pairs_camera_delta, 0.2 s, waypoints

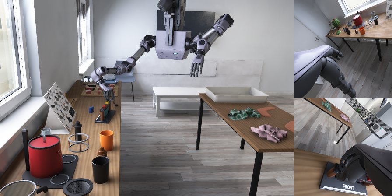R -323 7 2153, -3 96 27, 94 12 -32, 31, tips 15 23 124, 23 70 125, 5 69 125, -11 40 66, -27 38 59. L 340 -173 1834, -3 96 28, 41 -24 88, 96, tips 15 12 123, 26 -105 124, 5 -106 125, -16 -106 122, -40 -102 103. Base. Camera 743, 3 -96 -28

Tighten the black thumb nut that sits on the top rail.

R: position x=+1 y=+1 z=+0 rotation rx=+1.0 ry=-13.1 rz=-3.9 grip=-1 thumb thumb_x=+0 thumb_y=+0 thumb_z=+0 index index_x=+0 index_y=+1 index_z=+0 middle middle_x=+0 middle_y=+0 middle_z=+0 ring ring_x=+0 ring_y=+0 ring_z=+0 little little_x=+0 little_y=+0 little_z=-1 | L: position x=+0 y=+0 z=+0 rotation rx=+0.1 ry=+0.0 rz=+0.0 | base forward=+0 left=+0 turn_left=+0.0
